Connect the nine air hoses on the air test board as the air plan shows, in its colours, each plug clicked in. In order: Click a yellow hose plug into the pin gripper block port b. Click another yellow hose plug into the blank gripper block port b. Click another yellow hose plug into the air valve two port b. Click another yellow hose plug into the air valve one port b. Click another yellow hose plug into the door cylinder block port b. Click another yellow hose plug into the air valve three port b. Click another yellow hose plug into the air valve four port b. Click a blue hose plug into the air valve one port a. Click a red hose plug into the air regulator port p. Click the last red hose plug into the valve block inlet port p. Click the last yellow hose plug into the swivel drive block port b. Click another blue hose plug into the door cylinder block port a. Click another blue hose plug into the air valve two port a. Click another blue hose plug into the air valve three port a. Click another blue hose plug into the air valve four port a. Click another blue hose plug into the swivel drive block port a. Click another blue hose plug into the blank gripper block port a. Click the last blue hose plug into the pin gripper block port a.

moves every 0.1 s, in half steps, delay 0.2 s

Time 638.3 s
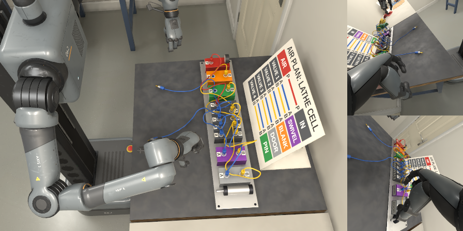C558 R504743360525596491549495587039t517508615i527584617m506544575r487540566e402718319 L486761504484599506474490596014t517475607i526435608m506456574r487460566e431656550

R474540453511506528500 L490518442501534516500t500499500i500500501m500500499r500501500
R479542465507506520500 L490518442501534516500i500498501m500500501r500500501
R485536477 L490516442503534516500r500500501
R490528486500500504500 L490516444503534516500m500500501
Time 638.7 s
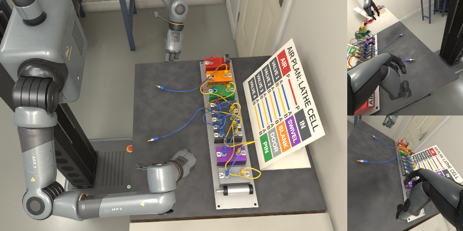C558 R497750349503600500554499584039t517508615i527584617m506544575r487540566e401716318 L483765491475596513502487599010t517473607i525437608m506456574r487460566e446660543

R494516494 L488520444503534516500
R498506498 L488524444503534516500
L490528448503534516500
L490532450500534514500
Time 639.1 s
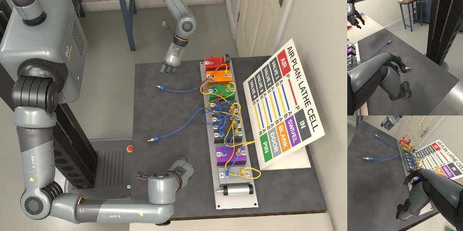C558 R495755346500600500554500584039t517508615i527584617m506544575r487540566e399717318 L480769479468592522529487595014t517475607i526433609m506456575r487460567e459666531

L490536454500526510500
L493536462502514506500
L495534472500506502500
L495528482500502500500
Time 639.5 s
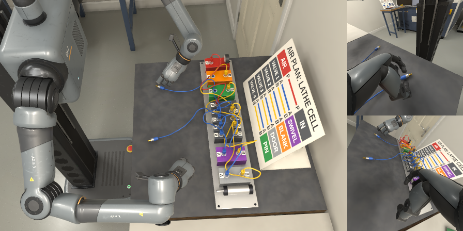C558 R495755346500600500554500584039t517508615i527584617m506544575r487540566e399717318 L478776469465588531550490586014t517475607i526433609m506456575r487460567e467674518

L498516492
L500506498
hold
hold
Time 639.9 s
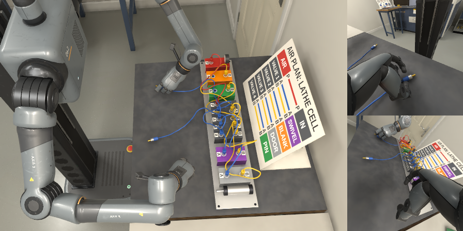C558 R495755346500600500554500584039t517508615i527584617m506544575r487540566e399717318 L478781466465588532551490585014t517475607i526433609m506456575r487460567e468678515

hold
L498502498
L498506496500498500500
L498510496500496500500
L498510496
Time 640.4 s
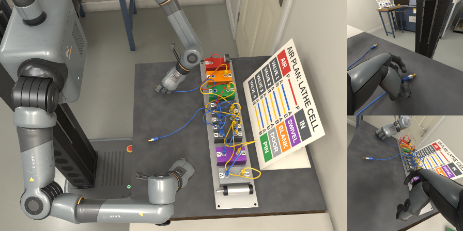C558 R495755346500600500554500584039t517508615i527584617m506544575r487540566e399717318 L477781465465588532551490585014t517475607i526433609m506456575r487460567e468678515

L498510498498498500500
L498510500498498500500
L500510502500496500500
L500510500
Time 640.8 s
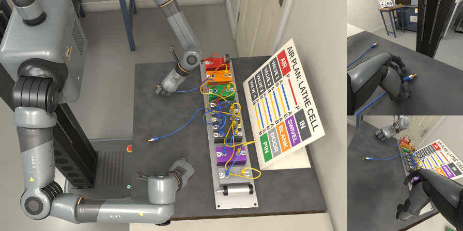C558 R495755346500600500554500584039t517508615i527584617m506544575r487540566e399717318 L477784465464588530549490587014t517475607i526433609m506456575r487460567e467680515

L500510500500498500500
L500512500500498500500
L500512500500496500500
L500500500500500500500
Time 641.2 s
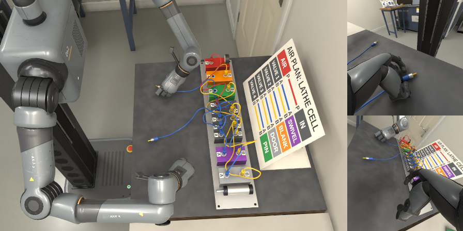C558 R495755346500600500554500584039t517508615i527584617m506544575r487540566e399717318 L477786465463588530547490588014t517475607i526433609m506456575r487460567e467682515

Li500499501
hold
hold
hold
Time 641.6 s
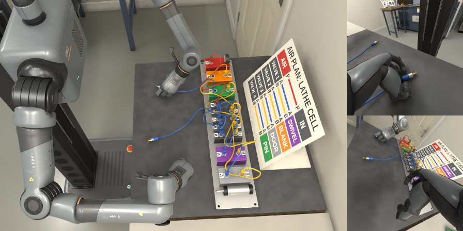C558 R495755346500600500554500584039t517508615i527584617m506544575r487540566e399717318 L477786465463588529547491588014t518475607i526433609m506456575r487460567e467682515

hold
L500498500t500499500i500501500
L500496500t500495500i500505500
L500496500
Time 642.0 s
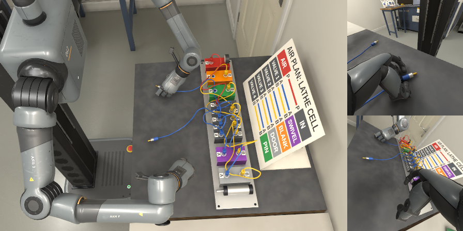C558 R495755346500600500554500584039t517508615i527584617m506544575r487540566e399717318 L477786465463588529547490588014t518475607i526433609m506456575r487460567e467682515

Li500505500
Lt500498500i500505500
Li500505500
Lt500498500i500505500
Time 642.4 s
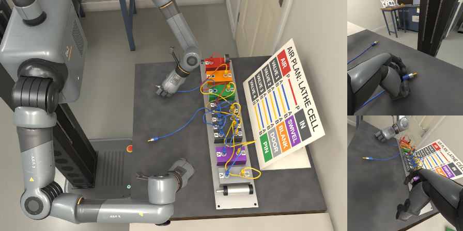C558 R495755346500600500554500584039t517508615i527584617m506544575r487540566e399717318 L477785465463588529547490588006t518470607i525439609m506456575r487460567e467681515

Lt500497500i500505500
Lt500498499i500503498
Lt501490495i499509493m500500497r500500498
Lt503483491i499515488r500500497
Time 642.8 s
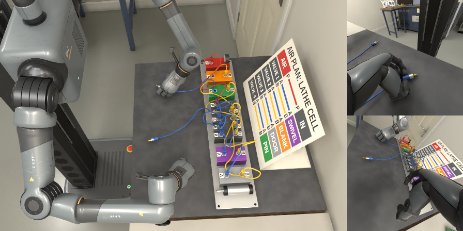C558 R495755346500600500554500584039t517508615i527584617m506544575r487540566e399717318 L477785465463588529547490588003t517469608i525444610m506456575r487460567e467681515

Lt503481490i499517488m500500497
Lt503482491i498517489m500500497r500500497
Lt503486494i499514492m500500497r500500497
Lt502490496i499510495m500500497
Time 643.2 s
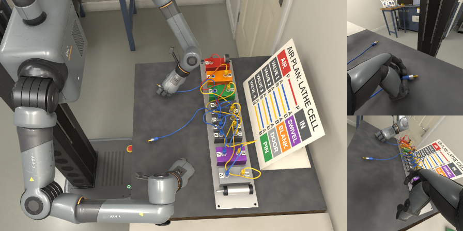C558 R495755346500600500554500584039t517508615i527584617m506544575r487540566e399717318 L477785465463588529547490588001t517468607i525444608m506456572r487460563e467681515

Li499510494m500500497r500500497
L500498500500498498500m500500497
L500484502
L502466502498496494500m500500497r500499497
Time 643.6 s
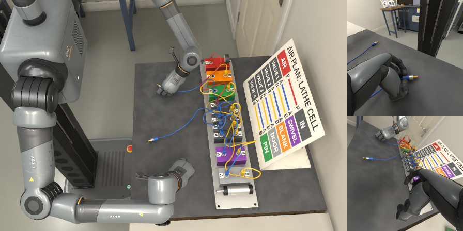C558 R495755346500600500554500584039t517508615i527584617m506544575r487540566e399717318 L477785465464588529546490588001t516468607i525444609m506456568r487460560e467681515

L504456504497492484500
L506454506495488476500
L508450508493484472500t503490496m500499498r500499499
L510448508493482468500
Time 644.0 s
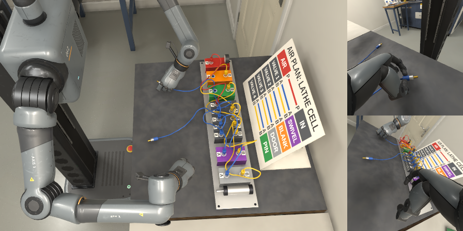C558 R495755346500600500554500584039t517508615i527584617m506544575r487540566e399717318 L478777465472593525540487591001t516468607i525444609m506456565r487459557e464672523

L512446508495482468500t503488495i499511493r500498499
L514446509495484468500t503489495
L516448509493484468500
L516450509493482468500t504486493i499513491
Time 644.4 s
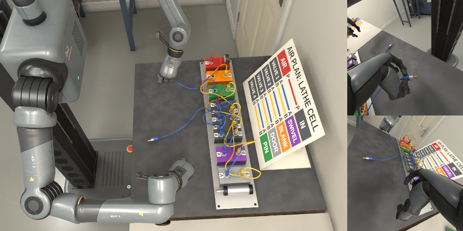C558 R495755346500600500554500584039t517508615i527584617m506544575r487540566e399717318 L482765467492598519524483596002t516468607i525444609m506455563r486457556e455659534

L518452511493482468500t504484492i499515490
L518454511493482468500t505482491i499517488
L518454511495482468500
L520456511495482468500
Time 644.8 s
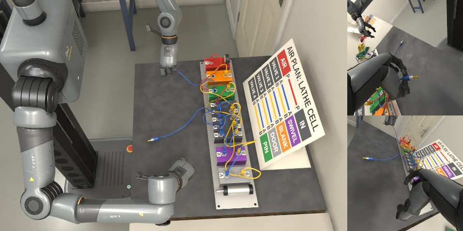C558 R495755346500600500554500584039t517508615i527584617m506544575r487540566e399717318 L486755469514598514507485599002t516468607i525444609m506455563r486457556e444651542

L522458511495484468500t505480489i499519486e457478520
L520460511495484468500t505478487i498521484e455484522
L520462511495482468500e461484515
L520464509495484468500t506476486i498522483e466490511
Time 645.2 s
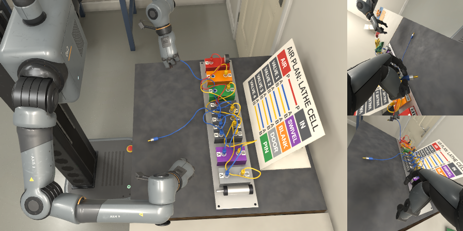C558 R495755346500600500554500584039t517508615i527584617m506544575r487540566e399716318 L492745471536592513491489599001t516467608i525444609m506455563r486457556e435646547

L520466509495484470500e463506517
L522468511495484472500e459524523
L520474509495486474500e459542525
L514480507497490480500t506478487i499521484e461552523
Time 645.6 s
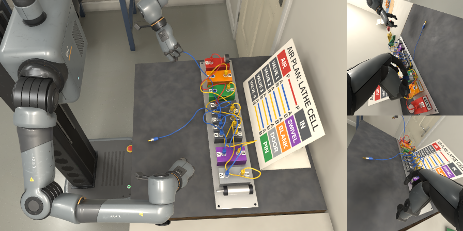C558 R495755346500600500554500584039t517508615i527584617m506544575r487540566e399717318 L497738473554583515477498597001t516467608i525444610m506455563r486457556e426647550

L510486506498492486500i498522483e467550519
L508488506498494488500i499521484e469546515
L508488502500494488500t505482491i499517488m500500499e472548513
L508486502500494488500t504487493i499513491m500499498r500500499e472552511
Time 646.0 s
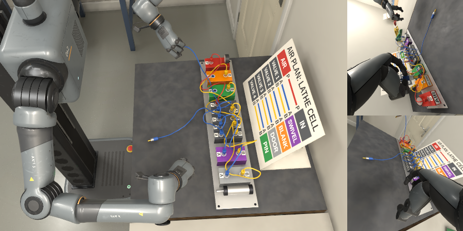C558 R495755346500600500554500584039t517508615i527584617m506544575r487540566e399717318 L499734475562577516471503596001t516467608i525444610m506455563r486457556e419657555

L510484504497492484500t504488494i499512492m500500499e464564511
Re498500500 L512482506495490480500e460572507
L514482507495488480500t504486493i499514490m500500501r500500501e462574503
L518478505497488476500i499514491e462584497
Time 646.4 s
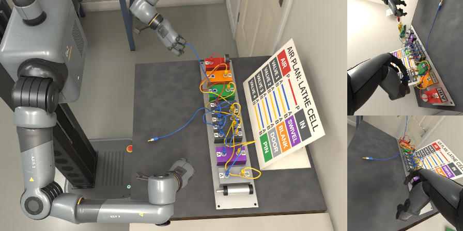C558 R495755346500600500554500584039t517508615i527584617m506544575r487540566e399717318 L502731475569570519466508594001t517467608i525444610m506455562r486457555e412671557

L522476505495486470500t504488495i499512492e454604488
L522474507495482468500t504486493i499514490e447620476
L520476507495482470500t504484491i499516488e447626460
L524476505495484472500t505481490i499518487e448636438
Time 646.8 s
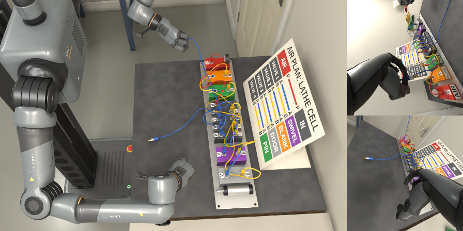C558 R495755346500600500554500584039t517508615i527584617m506544575r487540566e399717318 L507725477579556524459519589002t517467608i525444610m506454563r486457556e402691554

L540472505497488476500t505479489i499520485e474618433
L554466504497490482500t505477487i498522483e508586442
L562464504500494490500t505478488i498521484e537554457
L560468502t506477487i499522483e549536468
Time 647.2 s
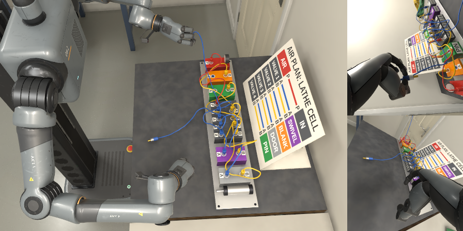C558 R495755346500600500554500584039t517508615i527584617m506544575r487540566e399717318 L515719479585543531454529584001t517467608i525444610m506454563r486457556e397715542

L548476500t506478487i499521483e543524476
L532484501i499522482e525518481
L514490502i498521483e510512488
Lt505483491i499518487m500500499r500500499e502504496
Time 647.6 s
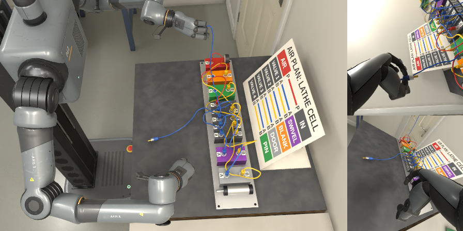C558 R495755346500600500554500584039t517508615i527584617m506544575r487540566e399716318 L526713479585542532454529584001t517467608i525444610m506454563r486457556e406721536

L498500500500500498500t504487493i499514490
L500500500t504489494i499513491
Lm500500501
Lr500500501
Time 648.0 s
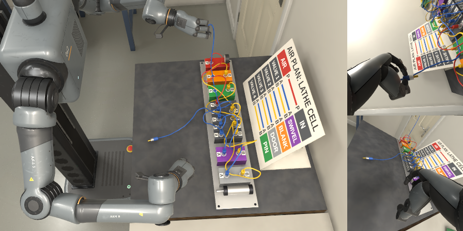C558 R495755346500600500554500584039t517508615i527584617m506544575r487540566e399716318 L526713479585541532454530584001t517467608i525444610m506454562r486457555e406722535

L490504500
L474512499e468516487
L456520498e443530472
L440530498e419532461
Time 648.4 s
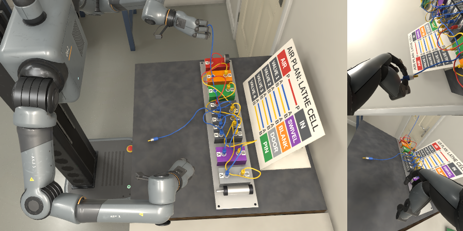C558 R495755346500600500554500584039t517508615i527584617m506544575r487540566e399717318 L524714479585541532454530584002t517468608i525445610m506454563r486457556e403723534

L430542498500500500500e400528454
L424550497e390520444
L428560495e390510442
L436568492500502500500e400498446
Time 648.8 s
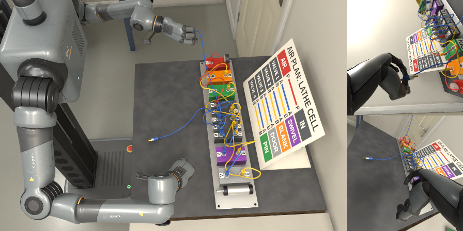C558 R495755346500600500554500584039t517508615i527584617m506544575r487540566e399717318 L509723479585541532455530584002t517468608i525445610m506454563r486457556e382729525

L454578488t503488495e426496455
L476586487t503487494i499514490e459498465
L502588486t503488495i499513491e495508476
L527586485e528518489
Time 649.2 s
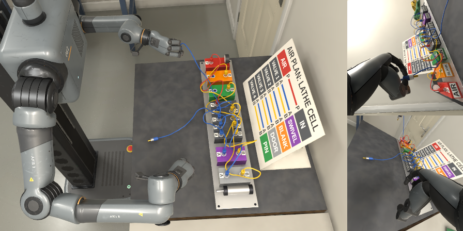C558 R495755346500600500554500584039t517508615i527584617m506544575r487540566e399717318 L499739477586541531455530584002t517468608i525445610m506454563r486457556e366728515

L552574486e556526496
L570560488t504487494i499514490
L574544489t504485493i499515489
L566528494t505482491i499517487
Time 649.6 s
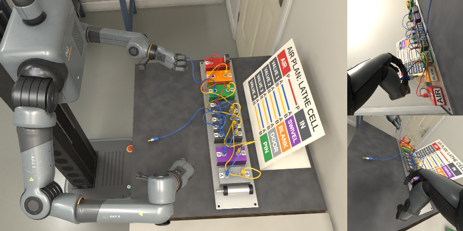C558 R495755346500600500554500584039t517508615i527584617m506544575r487540566e399716318 L509755474586541531455530584002t517468608i525445610m506454563r486457556e376733513

L552516496t505480490i499519485
L538508497t503477487i498521484
L522502499t503478488
L510500500t503482491i499517488m500500499r500500499
